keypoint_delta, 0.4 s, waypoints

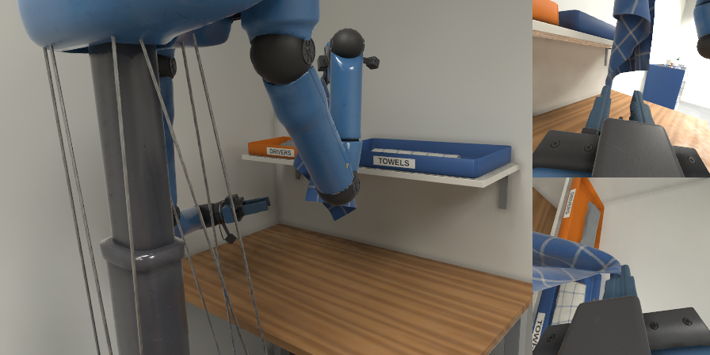R 175 -5 1330, -6 27 96, -1 -96 27, 2. L -26 371 1385, 96 -20 -20, -19 6 -98, 30. Camera 623, -1 20 98, 100 5 0

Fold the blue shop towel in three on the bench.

R500500500500495501500504498 L538498460495486494498489494
